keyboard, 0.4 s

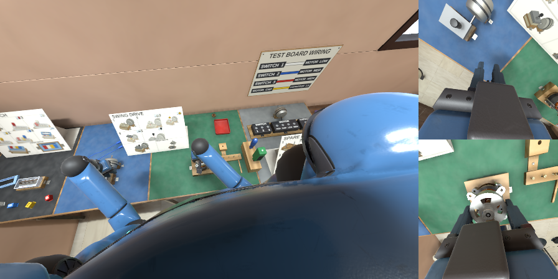R -44 758 294, -2 99 13, 99 0 14, 75. L -494 691 194, -12 98 17, 82 0 57, 22. Base. Camera 1740, 0 87 49, 100 0 0

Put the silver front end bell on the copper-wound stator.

R> f29 w1 x10
